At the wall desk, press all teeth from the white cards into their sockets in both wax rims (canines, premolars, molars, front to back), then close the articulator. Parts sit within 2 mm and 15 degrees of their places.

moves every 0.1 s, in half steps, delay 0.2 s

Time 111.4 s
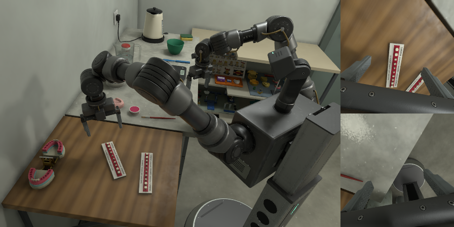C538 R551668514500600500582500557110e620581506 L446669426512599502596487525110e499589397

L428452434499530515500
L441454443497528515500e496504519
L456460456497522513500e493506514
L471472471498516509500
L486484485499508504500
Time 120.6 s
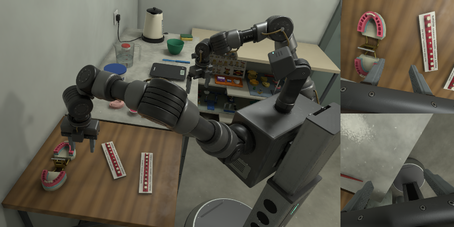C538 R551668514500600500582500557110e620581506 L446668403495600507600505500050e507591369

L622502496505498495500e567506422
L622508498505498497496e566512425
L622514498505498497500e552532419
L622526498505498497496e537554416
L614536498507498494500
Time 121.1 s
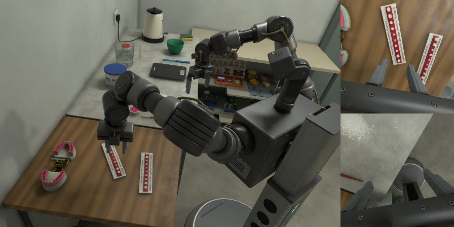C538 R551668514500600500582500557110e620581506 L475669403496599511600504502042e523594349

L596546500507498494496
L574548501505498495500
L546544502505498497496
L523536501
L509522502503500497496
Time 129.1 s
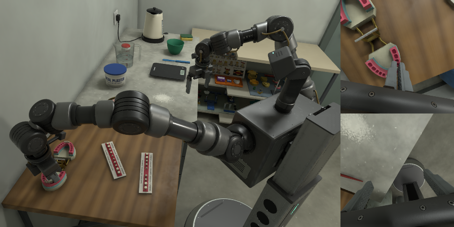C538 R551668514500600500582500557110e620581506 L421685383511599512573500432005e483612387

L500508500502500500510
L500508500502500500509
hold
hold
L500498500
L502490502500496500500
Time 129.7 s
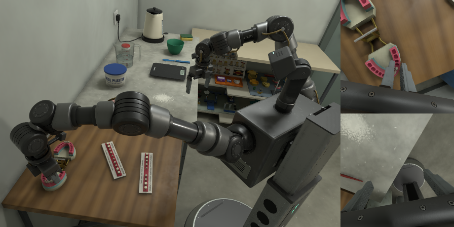C538 R551668514500600500582500557110e620581506 L421686383512598513573500432014e483612386

L505480505500490500500
L515470511500478500500
L525462521500468500500
L542462532500462500500
L552466540500460500500
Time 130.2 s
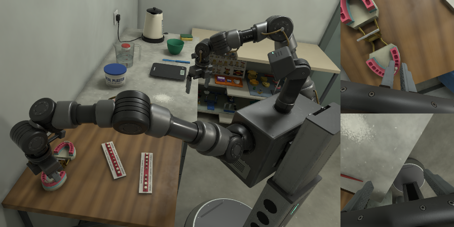C538 R551668514500600500582500557110e620581506 L423681385510598514581500442014e486608385

L561476544500460498500
L561482546500460498500e545480433
L561488546500462500500e545484435
L562492548500462500500e542490440
L563496548500460500500e535498445
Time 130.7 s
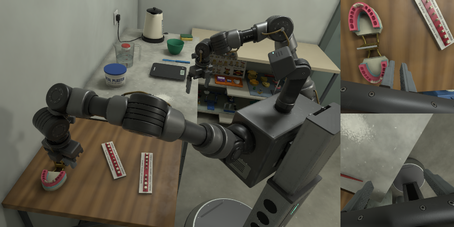C538 R551668514500600500582500557110e620581506 L436676395505598517596500471014e497602369

L563500548500460498500e531498454
L561504546502460498500e526504460
L562506548502460498500
L561512548502460500500
L559514545500462500500
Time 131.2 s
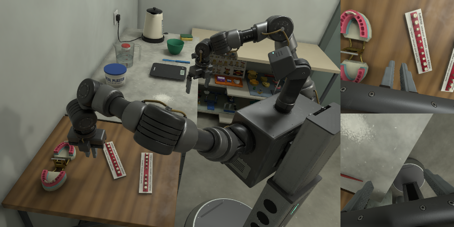C538 R551668514500600500582500557110e620581506 L450676405500598517600500501014e504602358

L551520538500462500500
L541522530500460498500
L527522521502464498500
L515520511502470498500
L505512505502482500500
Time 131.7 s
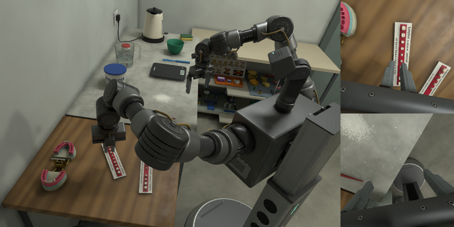C538 R551668514500600500582500557110e620581506 L462680414494599516594501533014e504607354

hold
hold
L500500500
hold
L500510500
L500528500
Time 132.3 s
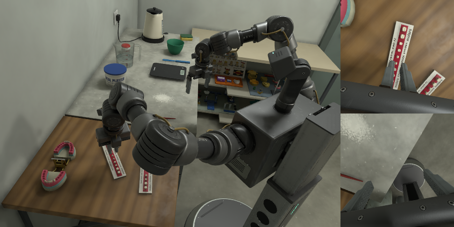C538 R551668514500600500582500557110e620581506 L463682415492598516590500543014e503608353

L500540500
L500540500
L500528500498500500500
L502518500
L502510500
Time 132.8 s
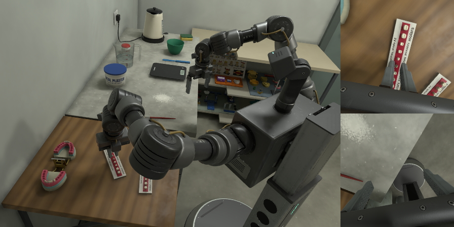C538 R551668514500600500582500557110e620581506 L463689415493598516591500542014e500613352

hold
hold
hold
L500498502500500500495
hold
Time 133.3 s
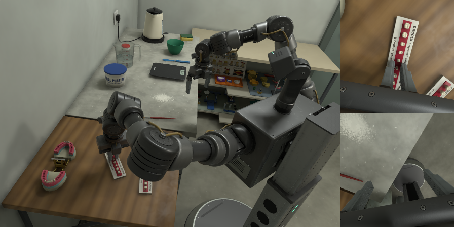C538 R551668514500600500582500557110e620581506 L463691415492599515591500543014e500613352

hold
hold
L502500498500500500497
hold
hold
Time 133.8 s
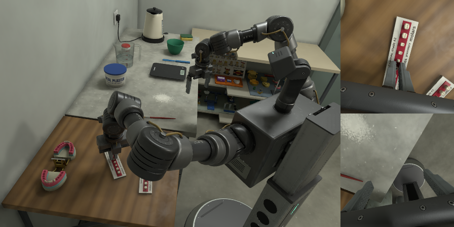C538 R551668514500600500582500557110e620581506 L463691416492599515591500543005e500613352

L500500500
L500500502500500500497
L500500502500500500504
hold
L500500500
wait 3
L498486498
L495470497500498500500
L481450488500494500500
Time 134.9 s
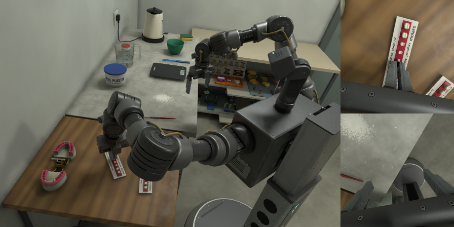C538 R551668514500600500582500557110e620581506 L463690415492598516591500543005e500613352

L464440477500490500500e521460512
L439442462500488500500e525444523
L418452450500488500500e515450532
L404468443500488500500e497470535
L399480440500488502500
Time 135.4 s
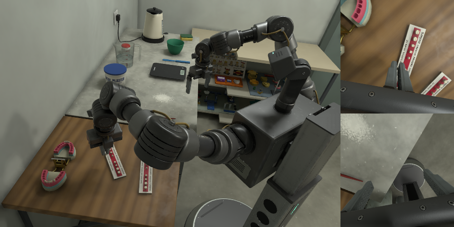C538 R551668514500600500582500557110e620581506 L452678409492599515587500549005e504603356

L398490436500488502500
L398496436498488502500
L399502438498488500500
L399504440498488500500
L409506446500488500500
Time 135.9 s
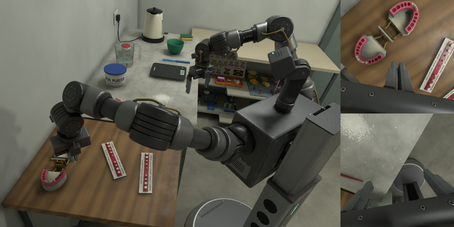C538 R551668514500600500582500557110e620581506 L428675394491599514582499557005e497603368

L424506453500488502500
L445506465500488502500
L464504475498490502500
L481500488
L493500495
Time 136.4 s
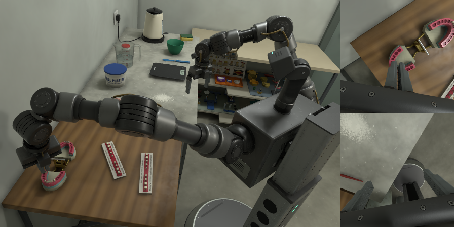C538 R551668514500600500582500557110e620581506 L411676384489598513576500565005e487609381

hold
hold
L500518500
L500534500
L500540500
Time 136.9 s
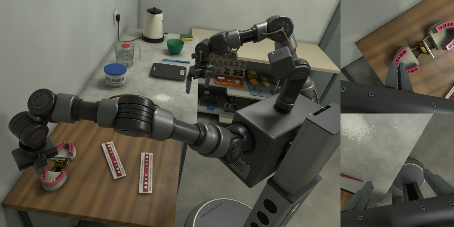C538 R551668514500600500582500557110e620581506 L410678383488598513576500565005e486610381

L500532500
L502522500
L502514500
L502512500
L500510500
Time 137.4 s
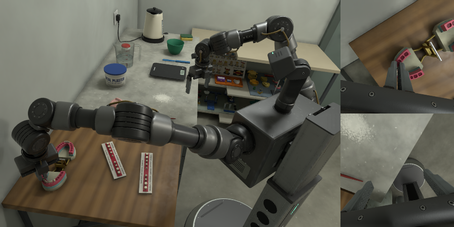C538 R551668514500600500582500557110e620581506 L410684383488598513576500565005e485613378

L500508500
hold
hold
L500508500502500498510
L500508500502500498509
hold
